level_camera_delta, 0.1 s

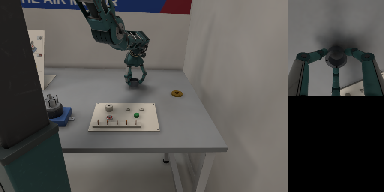R -37 447 959, 0 100 0, 44 0 -90, 53, tips 0 -34 153, 30 17 152, -30 18 153. Base. Camera 485, 2 49 87, 100 -4 0

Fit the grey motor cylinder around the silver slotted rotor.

R494491497500459500485t500510497i489494497m512493496 B500500500
